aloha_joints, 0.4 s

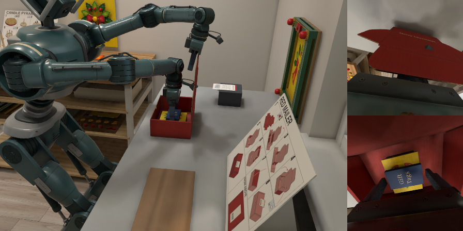R joints 93 -9 -105 62 -80 78 -113, 478 104 831, 1 0 -100, 5 -100 0, 104. L joints 111 20 -103 58 118 -105 41, 535 152 1022, -21 -1 -98, 5 -100 0, 0. Torso joints 310. Base. Camera 667 -1046 1408, -14 88 -45, 99 17 2
[1.940, 0.355, -1.801, 1.019, 2.058, -1.830, 0.716, 0.00, 1.632, -0.150, -1.837, 1.087, -1.395, 1.353, -1.978, 0.94, 0.310, 0.000, 0.000, 0.000]

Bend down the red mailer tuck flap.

[1.940, 0.355, -1.801, 1.020, 2.058, -1.830, 0.716, 0.00, 1.772, 0.051, -1.763, 1.345, -1.343, 1.438, -1.927, 0.94, 0.310, 0.000, 0.000, 0.000]
